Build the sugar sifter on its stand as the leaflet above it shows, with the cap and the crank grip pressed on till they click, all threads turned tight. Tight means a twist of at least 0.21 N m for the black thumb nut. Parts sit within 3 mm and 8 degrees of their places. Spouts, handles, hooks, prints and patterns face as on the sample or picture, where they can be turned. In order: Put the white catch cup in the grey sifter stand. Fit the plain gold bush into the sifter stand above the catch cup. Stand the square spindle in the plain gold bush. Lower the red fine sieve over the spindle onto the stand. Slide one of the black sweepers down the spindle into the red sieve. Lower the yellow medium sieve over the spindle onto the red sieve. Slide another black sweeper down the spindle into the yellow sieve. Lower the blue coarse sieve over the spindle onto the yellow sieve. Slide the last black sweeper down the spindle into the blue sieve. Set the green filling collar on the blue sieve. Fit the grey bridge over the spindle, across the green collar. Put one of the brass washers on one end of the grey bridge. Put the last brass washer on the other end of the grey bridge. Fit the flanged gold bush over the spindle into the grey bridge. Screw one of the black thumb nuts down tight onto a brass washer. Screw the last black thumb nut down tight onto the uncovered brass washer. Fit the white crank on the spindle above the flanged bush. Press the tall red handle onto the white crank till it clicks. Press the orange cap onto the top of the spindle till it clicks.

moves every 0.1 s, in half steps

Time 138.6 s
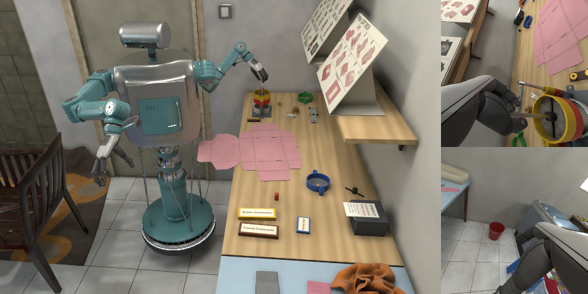C532 R404675493523595481441498419096t515483620i521610623m504611622e350646566 L551692748535591522437506578025t516473624i521434625m504433626e474687723

L500428500
L500454500
L500480500
L500496500
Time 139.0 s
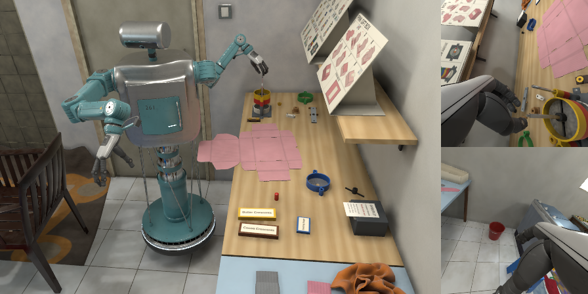C532 R404675493523595481441498419096t515483620i521610623m504611622e350646566 L551684748535591521437506578025t516473624i521434625m504433626e476681726

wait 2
Lt499502501i500496501m500499500
Lt499516502i500480500m500489501
Lt499538498i500457494m500473499
Lt500552487i500450486m500450490
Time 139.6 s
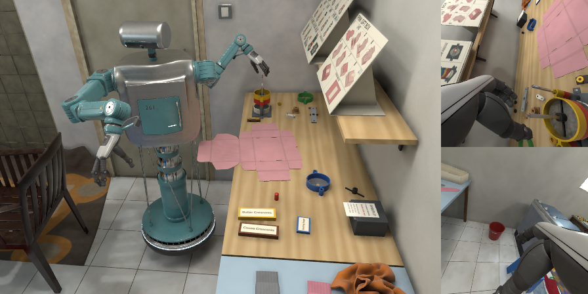C532 R404675493523595481441498419096t515483620i521610623m504611622e350646566 L551684748535591521437506578077t514499626i522402624m504414626e476681726

Lt500545482i500460483m500454486
Lt500527483i500477486m500466484
hold
hold
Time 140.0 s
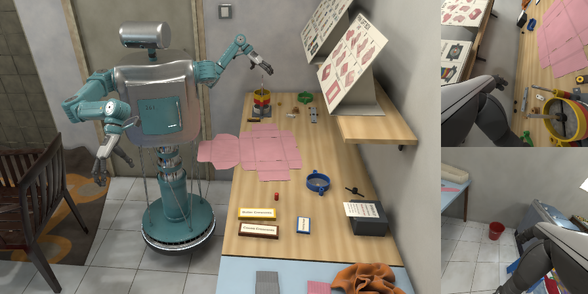C532 R404675493524595481441498419096t515483620i521610623m504611622e350646566 L551684748535591521437506578096t515535607i522371607m504371609e476681726

hold
L507498486t500494506i500506506m500507506
L514496467t500489509i500512510m500512510
L525492437t500489509i500513510m500512510
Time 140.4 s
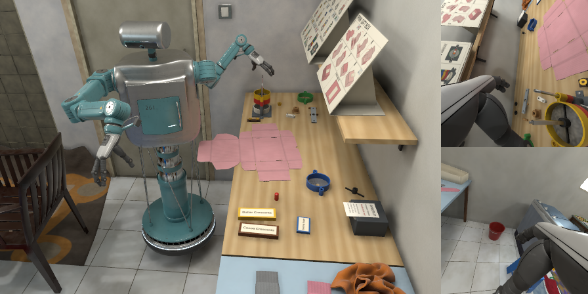C532 R404675493523595481441498419096t515483620i521610623m504611622e350646566 L553683744535591522437506578096t515528614i522378614m504379616e476682726

L532490413t501491506i500513509m500511508e521522487
L537494398i500506504m500506504e527526483
L535502393498498500500t500496502i500505503m500504502e529526481
L533508391498498502500t500496502i500502501e531526479
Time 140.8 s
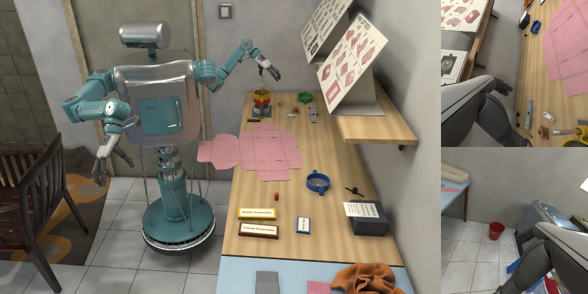C532 R404675493523595481441498419096t515483620i521610623m504611622e350646566 L560682722534591522436506577096t515520619i521388621m504387622e481687723

L531514389498496502500t500502499i500503501m500502500
L531516387498496502500t500506497i500501500m500501500
L529516389498496502500t500499500
L529518389i500499499
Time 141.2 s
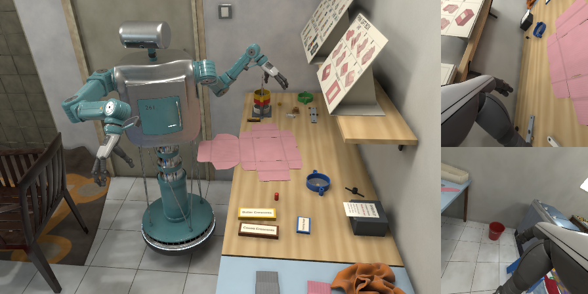C532 R404675493523595481441498419096t515483620i521610623m504611622e350646566 L567686699532592522434505575096t515521618i521389621m504388622e488691718

L527522391498496502500i500499500e545520472
L525526391e548522466
L523528391498496502500
L521532391
